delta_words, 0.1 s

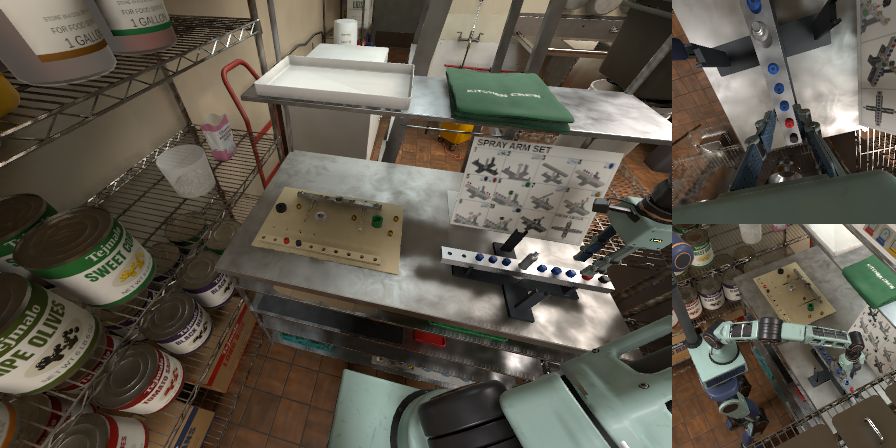R 644 540 349, 1 100 0, 23 0 97, 34. Base. Camera 678, 0 75 66, 100 0 0

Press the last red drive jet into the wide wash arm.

R left 49 up 20 away 9 tipaway 0
